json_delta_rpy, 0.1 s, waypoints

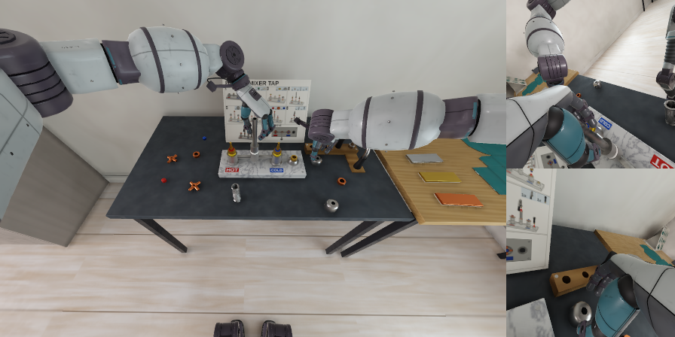R 740 -292 851, 1 -1 -100, 63 -77 2, 60, tips 21 18 153, 34 98 154, 9 99 155. L 721 -1 982, 1 2 -100, 43 90 2, 30, tips 21 -32 153, 34 -83 154, 9 -83 154. Base. Head 1 52. Camera 203 1 1408, 62 1 -78, 2 -100 0

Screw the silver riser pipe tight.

{"right": {"position": {"x": -0.2, "y": 0.1, "z": -0.1}, "thumb": {"thumb_x": 0.1, "thumb_y": -0.3, "thumb_z": 0.0}, "index": {"index_x": 0.0, "index_y": -0.4, "index_z": 0.0}, "middle": {"middle_x": -0.1, "middle_y": -0.3, "middle_z": -0.1}}, "left": {"position": {"x": -0.7, "y": 0.3, "z": 1.0}, "rotation": {"roll": -1.6, "pitch": 0.0, "yaw": 14.7}, "thumb": {"thumb_x": 0.1, "thumb_y": 0.2, "thumb_z": 0.0}, "middle": {"middle_x": 0.0, "middle_y": -0.1, "middle_z": 0.0}}, "base": {"forward": -0.1, "left": -0.2, "turn_left": 0.0}}
